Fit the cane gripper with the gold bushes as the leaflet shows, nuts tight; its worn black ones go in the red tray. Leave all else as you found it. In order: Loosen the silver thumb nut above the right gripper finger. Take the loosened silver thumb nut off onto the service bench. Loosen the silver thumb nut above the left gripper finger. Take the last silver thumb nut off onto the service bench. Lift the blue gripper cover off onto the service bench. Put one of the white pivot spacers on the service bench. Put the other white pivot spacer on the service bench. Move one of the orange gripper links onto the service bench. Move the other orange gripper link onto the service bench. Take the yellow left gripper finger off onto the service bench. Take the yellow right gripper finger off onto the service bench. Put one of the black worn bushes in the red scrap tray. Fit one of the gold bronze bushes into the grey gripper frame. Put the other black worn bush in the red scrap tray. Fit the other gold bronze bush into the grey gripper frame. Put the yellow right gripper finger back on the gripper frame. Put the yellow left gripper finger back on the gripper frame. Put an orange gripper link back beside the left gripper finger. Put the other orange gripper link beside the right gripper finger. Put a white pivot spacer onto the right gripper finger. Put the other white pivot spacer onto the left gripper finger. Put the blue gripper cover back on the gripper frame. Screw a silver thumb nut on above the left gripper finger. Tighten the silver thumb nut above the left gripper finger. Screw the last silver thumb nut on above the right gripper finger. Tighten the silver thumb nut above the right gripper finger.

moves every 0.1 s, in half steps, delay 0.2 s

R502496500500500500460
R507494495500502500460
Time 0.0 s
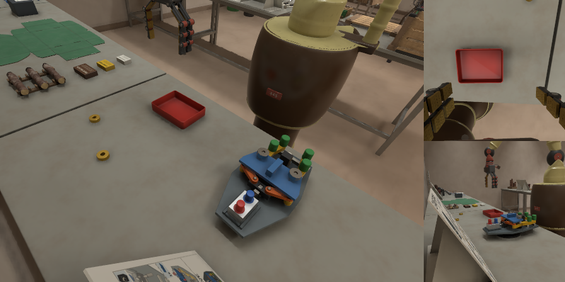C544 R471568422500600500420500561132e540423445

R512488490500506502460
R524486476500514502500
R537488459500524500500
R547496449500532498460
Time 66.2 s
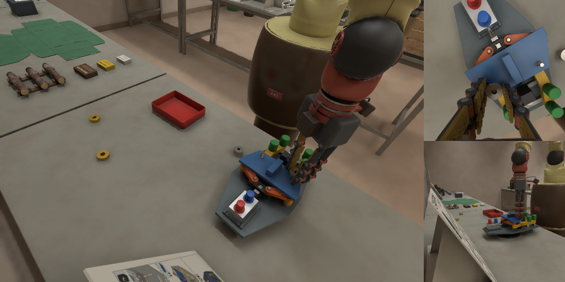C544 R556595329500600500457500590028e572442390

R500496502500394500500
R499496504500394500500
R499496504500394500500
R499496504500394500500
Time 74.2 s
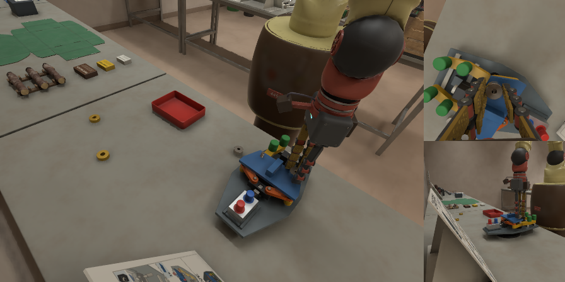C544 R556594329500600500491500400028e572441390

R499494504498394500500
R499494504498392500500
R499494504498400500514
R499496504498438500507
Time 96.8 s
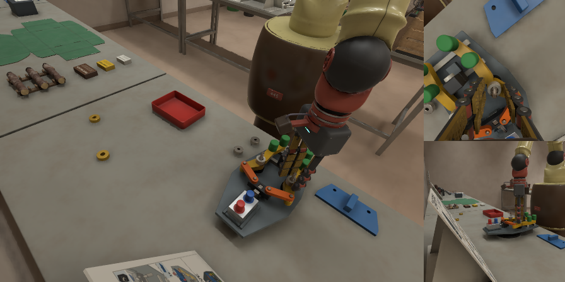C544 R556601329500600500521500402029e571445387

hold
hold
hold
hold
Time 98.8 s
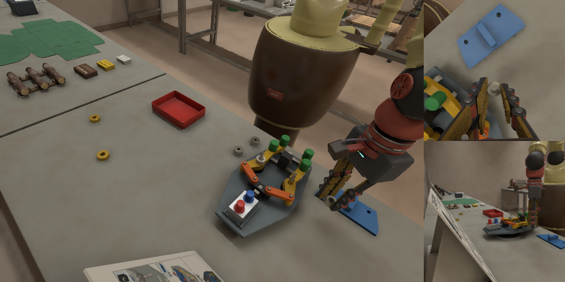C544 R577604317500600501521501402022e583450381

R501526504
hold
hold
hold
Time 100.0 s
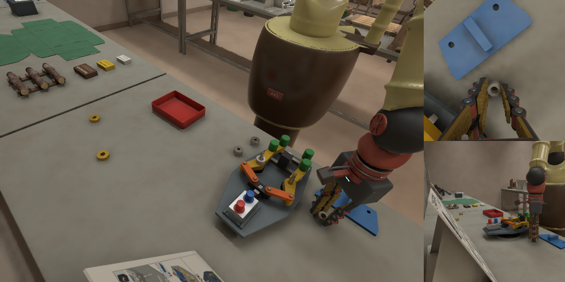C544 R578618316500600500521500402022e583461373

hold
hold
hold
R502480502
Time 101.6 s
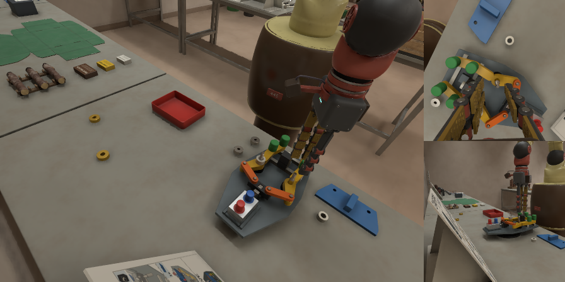C544 R558587331500600499485499401036e574436395

R437512551500532500500
R456514535500524502500
R476512522502514502500
R492506511
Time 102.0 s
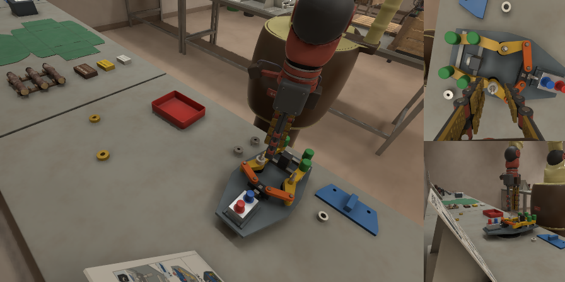C544 R542589343501600499457500410036e566435400

hold
hold
R499512504
R499528504
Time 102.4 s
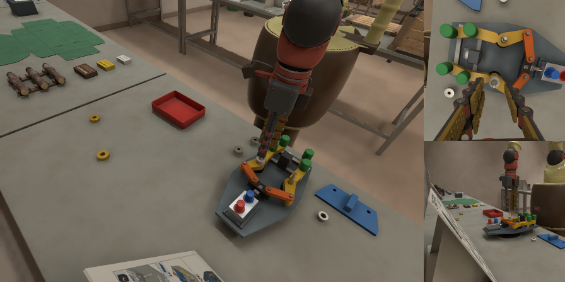C544 R540591345500600500454500411036e564436400

R499540504
R500540502
R500528502
R500512502
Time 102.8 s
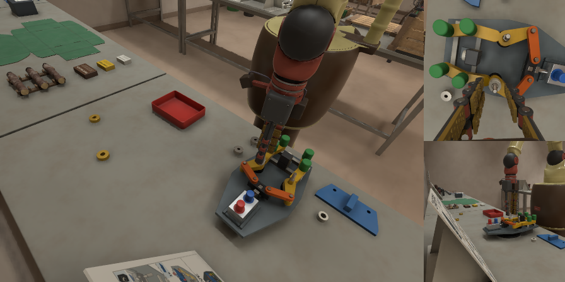C544 R540598345500600500454500411036e563440397

R500502502
hold
hold
R500496502500500500475
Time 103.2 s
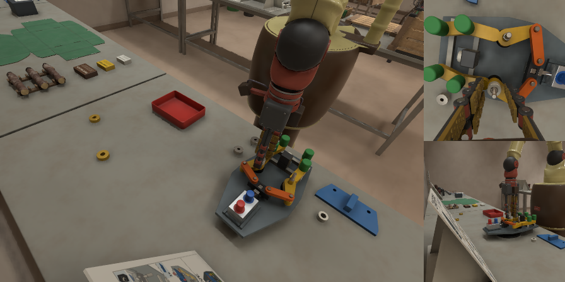C544 R540601345500600500454500411036e562442395

hold
hold
hold
hold
hold
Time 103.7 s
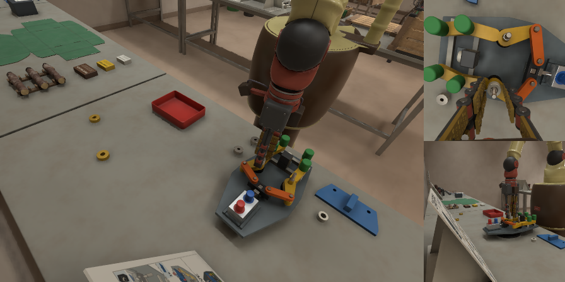C544 R540601345500600500454500411027e562442395

hold
hold
hold
hold
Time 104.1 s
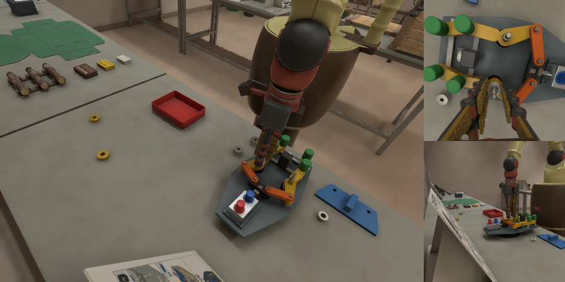C544 R540601345500600500454500411022e562442395

R499486504
R499472504
R500462502
R500460502
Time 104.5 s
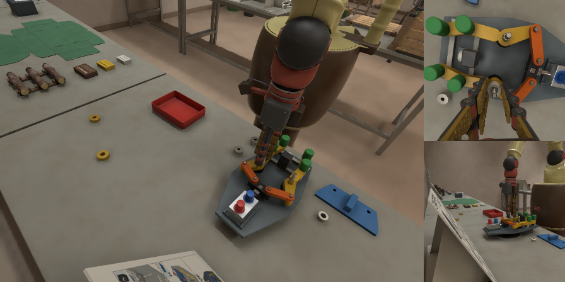C544 R540599345500600500454500411022e562442395

R500460502
R498460502
R486466500
R470476499
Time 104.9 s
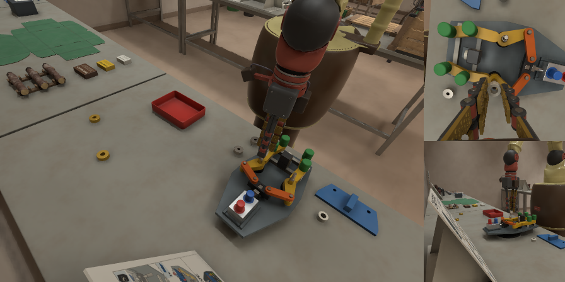C544 R540591345500600500454500411022e564437399

R446494493
R429514490
R419534489
R418544491
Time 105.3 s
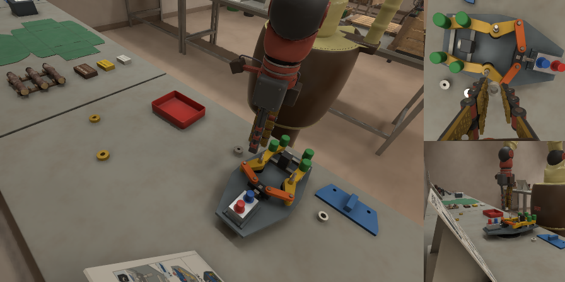C544 R531588343500600500454500411022e561436401

R424550492
R428554492
R438562494
R448566494
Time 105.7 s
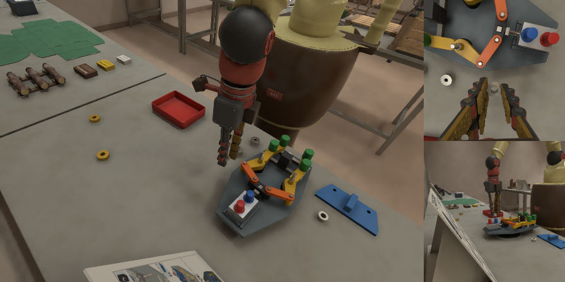C544 R514599340501600501454501411022e550446395

R468558497
R484540499
R496518501
hold
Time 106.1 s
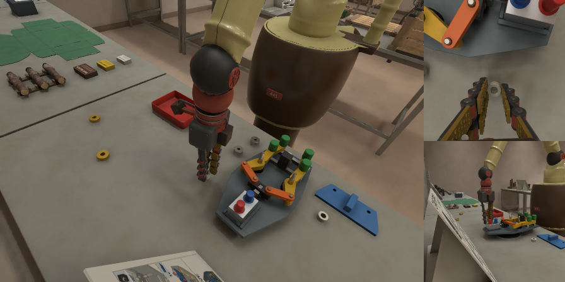C544 R505613339501600501454501411022e541458390

hold
R500498502
hold
R500508502
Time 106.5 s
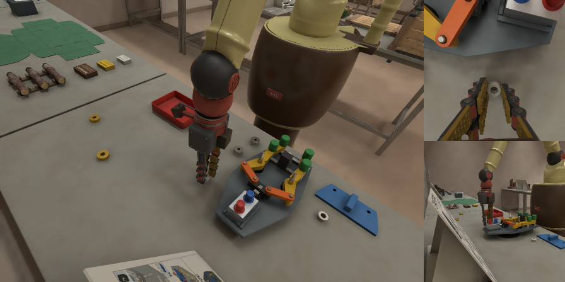C544 R505614339500600500454500411022e540460390

R500518502
R501518504
R500510502498500500514
hold
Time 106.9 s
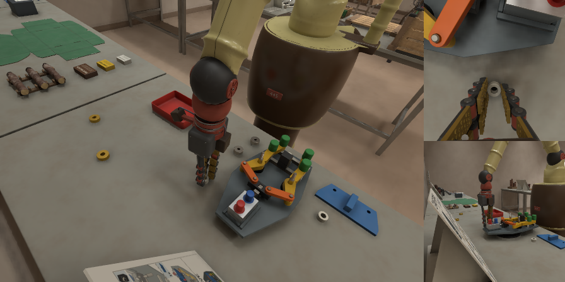C544 R504617339500600501454501411022e539462389

hold
hold
hold
hold
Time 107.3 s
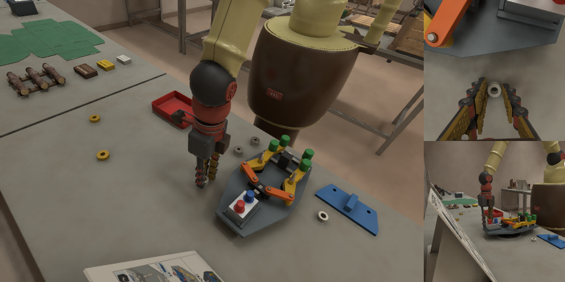C544 R504618338500600500454500411029e539463388

hold
hold
hold
R499482504
R502462502500502500500
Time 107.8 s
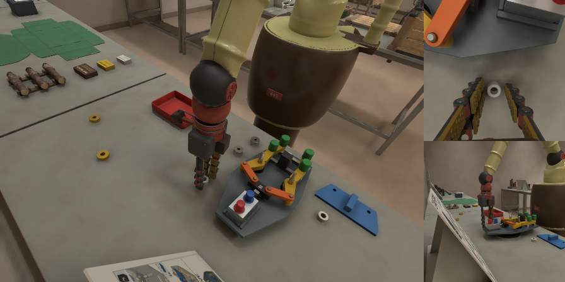C544 R504618338500600500454500411036e539463388

R506436501500506500500
R516422501500510500493
R529420497500520500500
R543430497500530500500
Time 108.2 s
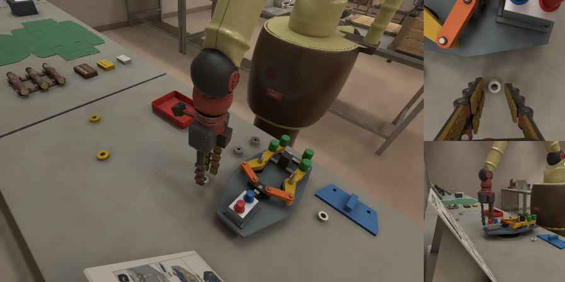C544 R505611339500600500452500412036e541458391

R552448494500536498500
R552466494500538498500
R552480494500538498500
R552488494500538498500
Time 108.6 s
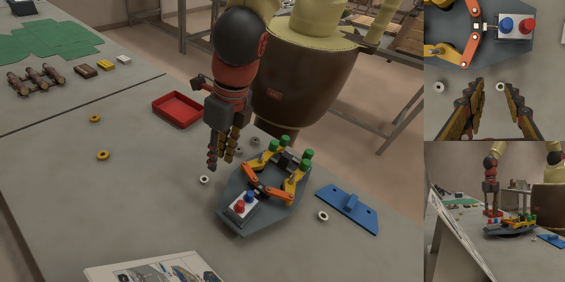C544 R513597337499600499435499424033e549447395

R552494494500538498500
R550498494500536498500
R541506497500528498500
R529510499500520500500
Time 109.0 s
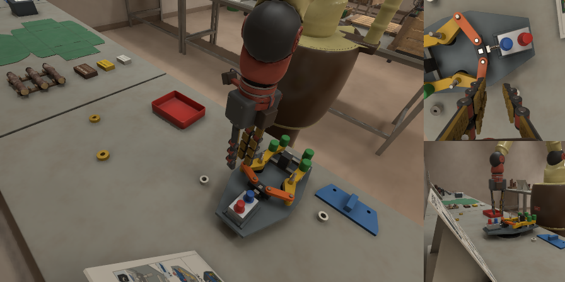C544 R525594336499600500416499446029e556443394

R514506502
R504500503
hold
hold
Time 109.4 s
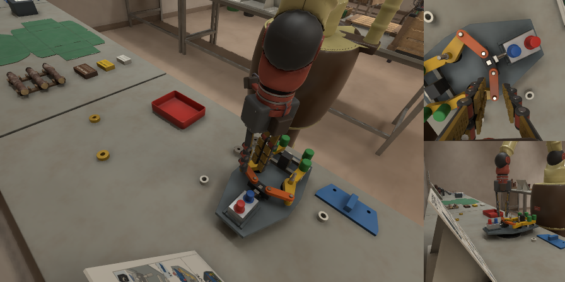C544 R531596335499600500409499460029e559444393

R500510502
R500522502
R499520504
R500508502
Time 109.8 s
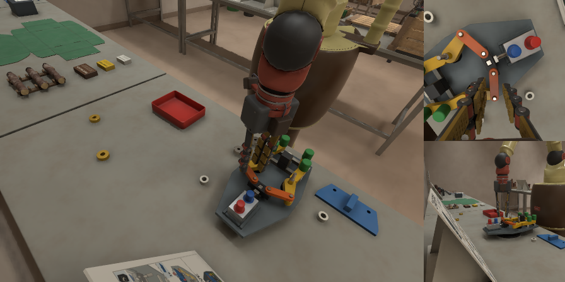C544 R531597335500600500409500459029e558445392

hold
R499498504
R500498502500502500479
R500498502
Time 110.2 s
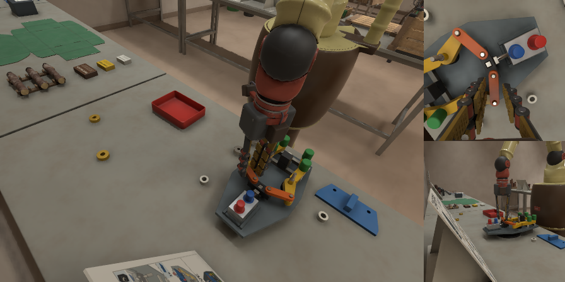C544 R531601335500600500409500459029e558447391

hold
hold
hold
hold
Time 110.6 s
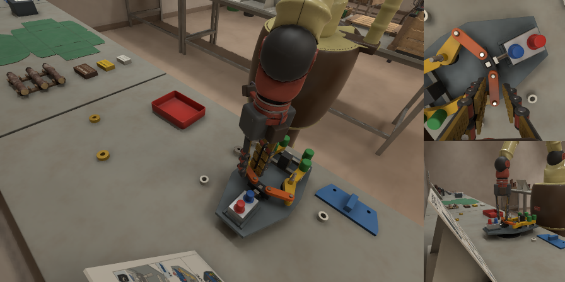C544 R531601335500600500408500460026e558447391

hold
hold
hold
hold
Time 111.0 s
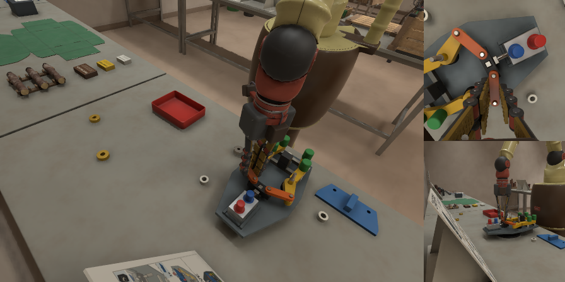C544 R531601335500600500408500460017e558447391

R500474502
R497456506
R485456520
R470472538
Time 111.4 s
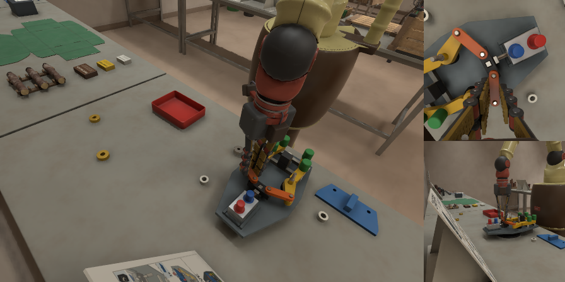C544 R531599335500600500408500460017e558446392

R453490555
R445506564
R447530562500500500500
R455550553
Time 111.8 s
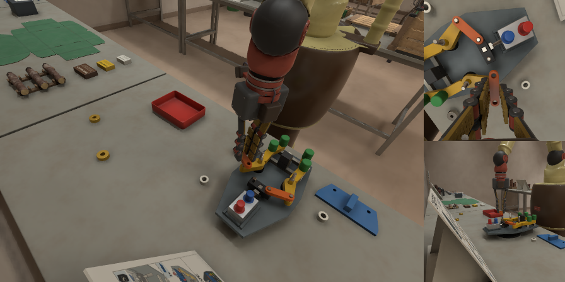C544 R525593342500600500408500460017e556441398

R467568539
R479574527
R490562515
R497542506
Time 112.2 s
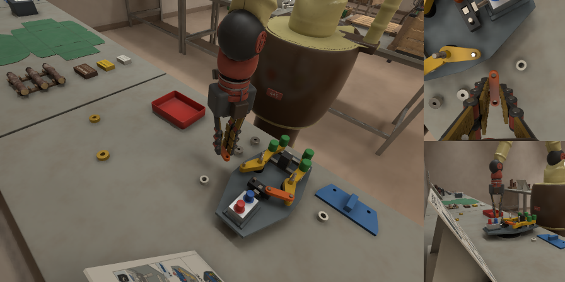C544 R515604352501600500408501460017e547447399

R501520504
hold
hold
hold
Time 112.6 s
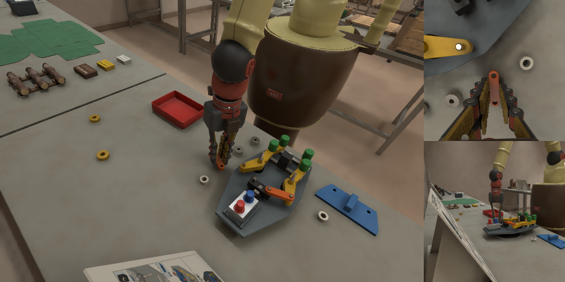C544 R514615354500600500408500460017e543454396

R500510502
R500520502
R500518502
R500506502498500500514
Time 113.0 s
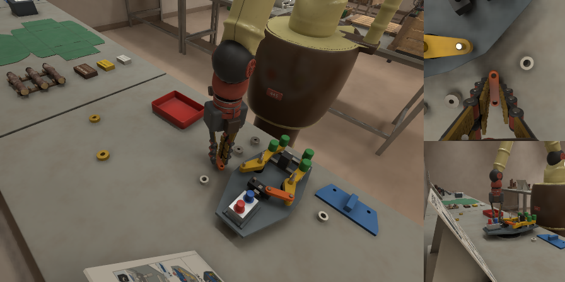C544 R514615354500600500408500460017e543454395

R501502504498500500512
R501502504
hold
hold
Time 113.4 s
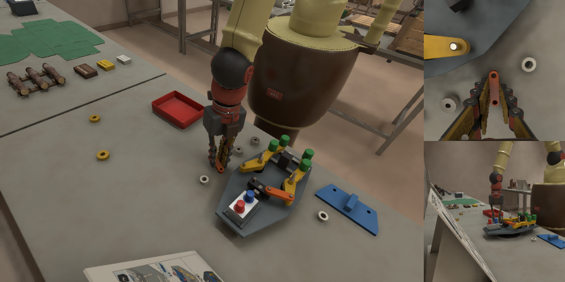C544 R514618354500600500408500460017e542456394

R500496502500500500500
hold
hold
hold
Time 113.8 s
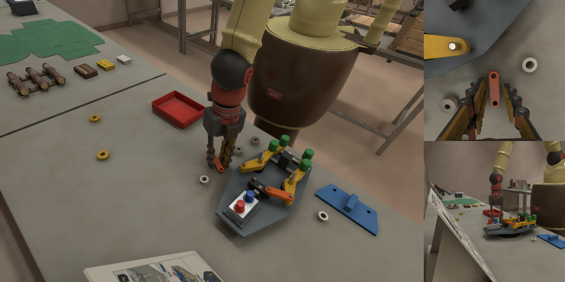C544 R514619354500600500408500460029e542457394

R500484502
R500468502
R502446498500498500500
R507428493500494500500
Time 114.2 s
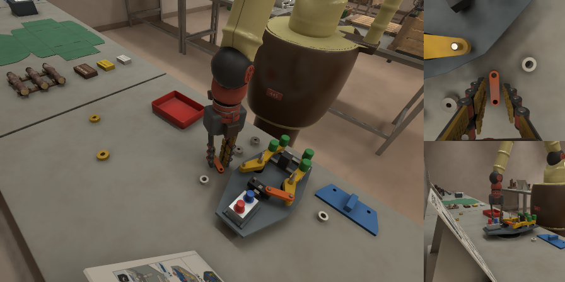C544 R514617354500600500408500460029e542456395

R519418481500486500500
R531418469500478500500
R541434460500470498500
R546450453500466498500
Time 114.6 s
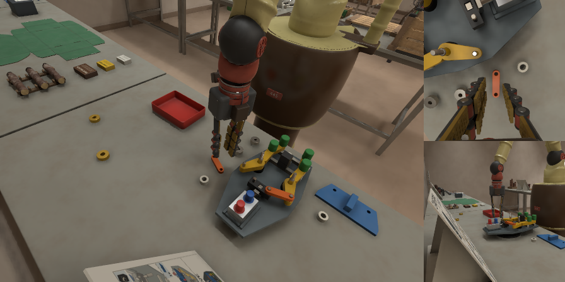C544 R517602351500600499412499453029e548446399

R549468451500466498500
R547478451500466500500
R548486455500466500500
R548492453500466500500
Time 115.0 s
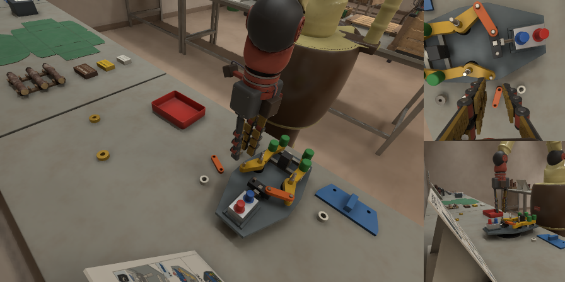C544 R527592341500600500426500433029e556440398

R548498453500466498500
R546502453498466498500
R546508453498466500500
R544512456498468500500
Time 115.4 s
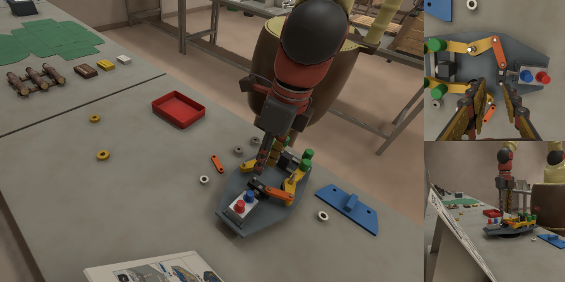C544 R538592330500600501446500416029e562442393

R536514467498474500500
R524514478498482500500
R511508492
R504500501498498498500
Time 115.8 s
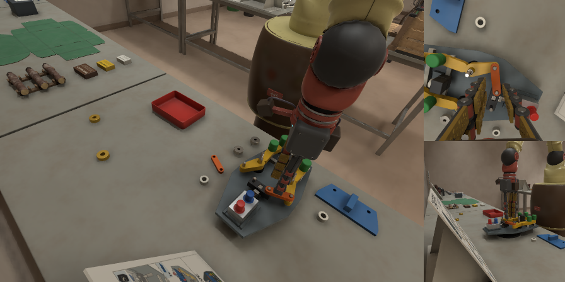C544 R546595321499600500465500406029e567446387

R499496504
R499496504500500500500
hold
hold
